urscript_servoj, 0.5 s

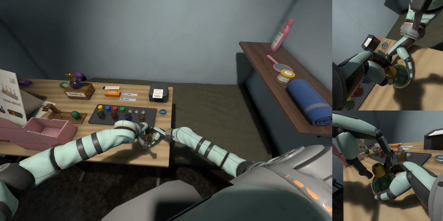R joints 6 25 -26 90 87 -34 19, 417 -81 28, -4 88 -48, 100 3 -2, 62, tips 13 2 105, 18 75 105, 3 77 106. L joints 58 21 -76 94 50 -67 68, 415 -77 71, -2 0 -100, -73 68 1, 28, tips 14 -19 104, 20 -60 105, 4 -59 105. Torso joints 328. Base. Head -24 48. Camera 88 -33 653, 57 -27 -77, -41 -91 2
servoj([0.0983, 0.4338, -0.4550, 1.5776, 1.5262, -0.5920, 0.3298]) # right
rq_move(60) # right
set_thumb([0.013, 0.002, 0.105]) # right
set_index([0.018, 0.075, 0.105]) # right
set_middle([0.003, 0.077, 0.106]) # right
servoj([1.0171, 0.3687, -1.3318, 1.6331, 0.8710, -1.1751, 1.1788]) # left
rq_move(167) # left
set_thumb([0.014, -0.019, 0.104]) # left
set_index([0.020, -0.060, 0.105]) # left
set_middle([0.004, -0.059, 0.105]) # left
set_torso([0.328])
set_base([0.000, 0.000, 0.0000])
set_head([-0.4205, 0.8372])

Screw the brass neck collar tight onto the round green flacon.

servoj([0.1003, 0.4332, -0.4567, 1.5735, 1.5238, -0.5938, 0.3337]) # right
rq_move(106) # right
set_thumb([0.014, 0.031, 0.102]) # right
set_index([0.017, 0.057, 0.104]) # right
set_middle([0.004, 0.068, 0.105]) # right
servoj([0.9414, 0.2865, -1.2698, 1.6397, 0.7716, -1.4695, 1.5471]) # left
rq_move(168) # left
set_thumb([0.013, -0.019, 0.104]) # left
set_index([0.020, -0.059, 0.105]) # left
set_middle([0.005, -0.059, 0.105]) # left
set_head([-0.4183, 0.8363])
